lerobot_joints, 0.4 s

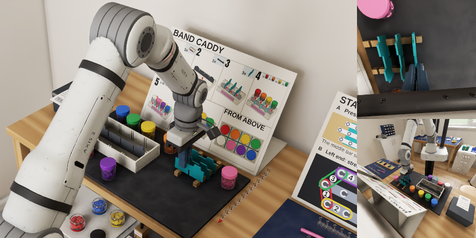R joints 17 41 98 0 41 -83, 595 -167 58, 0 0 -100, -91 42 1, 2. Torso joints 514. Camera -441 -355 954, 80 16 -58, 23 -97 5
{"j1.pos": 17.4, "j2.pos": 41.4, "j3.pos": 98.2, "j4.pos": 0.2, "j5.pos": 40.6, "j6.pos": -82.7, "grip.pos": 2, "t1.pos": 514.0}

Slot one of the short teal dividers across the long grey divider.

{"j1.pos": 16.1, "j2.pos": 36.7, "j3.pos": 97.2, "j4.pos": 0.1, "j5.pos": 46.2, "j6.pos": -76.1, "grip.pos": 0, "t1.pos": 513.9}
